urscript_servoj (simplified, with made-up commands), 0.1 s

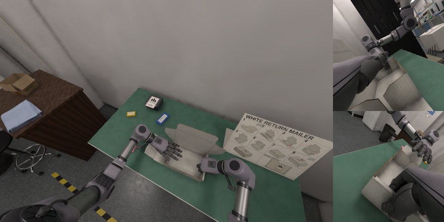R joints 11 8 87 -135 102 87, 410 -127 893, 0 0 -100, -16 99 0, 4, tips 16 37 123, 21 57 124, 5 55 123, -12 43 55, -28 40 51. L joints 7 13 78 -103 93 88, 392 112 914, -8 -46 -88, -3 89 -46, 27, tips 53 -105 74, 30 -141 101, 5 -154 102, -20 -144 98, -44 -122 86. Torso joints 545. Base. Camera 226 31 1649, 52 25 -81, 44 -90 0
right: servoj([0.1940, 0.1363, 1.5104, -2.3544, 1.7766, 1.5136])
right: rq_move(246)
right: set_thumb([0.016, 0.037, 0.123])
right: set_index([0.021, 0.057, 0.124])
right: set_middle([0.005, 0.055, 0.123])
right: set_ring([-0.012, 0.043, 0.055])
right: set_little([-0.028, 0.040, 0.051])
left: servoj([0.1147, 0.2275, 1.3581, -1.7910, 1.6202, 1.5340])
left: rq_move(183)
left: set_thumb([0.053, -0.105, 0.074])
left: set_index([0.030, -0.141, 0.101])
left: set_middle([0.005, -0.154, 0.102])
left: set_ring([-0.020, -0.144, 0.098])
left: set_little([-0.044, -0.122, 0.086])
set_torso([0.545])
set_base([0.000, 0.000, 0.0000])

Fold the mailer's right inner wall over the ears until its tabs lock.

right: servoj([0.1924, 0.1344, 1.4983, -2.3591, 1.7697, 1.5063])
right: rq_move(255)
right: set_thumb([0.018, 0.063, 0.112])
right: set_index([0.021, 0.045, 0.120])
right: set_middle([0.005, 0.046, 0.119])
right: set_ring([-0.012, 0.043, 0.056])
left: servoj([0.0992, 0.3273, 1.4746, -1.6980, 1.6170, 1.5985])
left: rq_move(180)
left: set_thumb([0.055, -0.104, 0.074])
left: set_index([0.031, -0.143, 0.097])
left: set_middle([0.005, -0.153, 0.102])
left: set_little([-0.044, -0.122, 0.085])
set_base([0.000, 0.000, -0.0001])
